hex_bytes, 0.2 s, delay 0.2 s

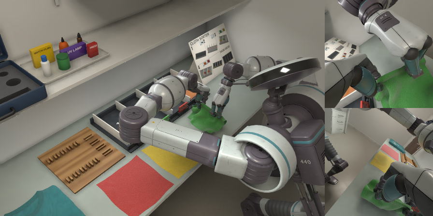R 328 1052 1249, -1 100 -1, -66 -1 -75, 0, tips 19 48 155, 31 60 154, 6 63 154. L 238 1052 1331, 1 100 1, -67 1 -74, 0, tips 21 -48 152, 29 -66 154, 6 -64 153. Base. Camera 1131, 1 63 78, 100 -2 0

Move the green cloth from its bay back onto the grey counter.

804723892800800800FFF8008008008008008008008008007FC727895800800800FFF800800800800800800800800800800800800
